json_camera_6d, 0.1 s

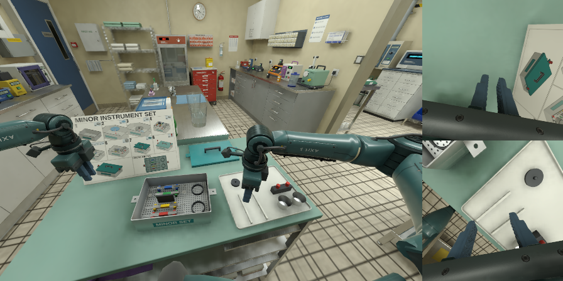R 121 169 477, 0 82 57, 26 -55 80, 56. L -446 127 516, 0 82 57, -11 -56 82, 16. Base. Camera 517, 0 -83 -56
{"right": {"position": [0.121, 0.169, 0.477], "rotation": [-0.966, -0.149, 0.211, 0.259, -0.547, 0.796], "gripper": 0.056}, "left": {"position": [-0.446, 0.127, 0.516], "rotation": [-0.994, 0.062, -0.095, -0.114, -0.562, 0.819], "gripper": 0.016}, "base": [0.000, 0.000, 0.000]}

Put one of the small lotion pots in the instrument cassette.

{"right": {"position": [0.176, 0.171, 0.482], "rotation": [-0.945, -0.184, 0.269, 0.326, -0.537, 0.778], "gripper": 0.056}, "left": {"position": [-0.446, 0.127, 0.516], "rotation": [-0.994, 0.061, -0.096, -0.114, -0.563, 0.819], "gripper": 0.016}, "base": [0.000, 0.000, 0.000]}
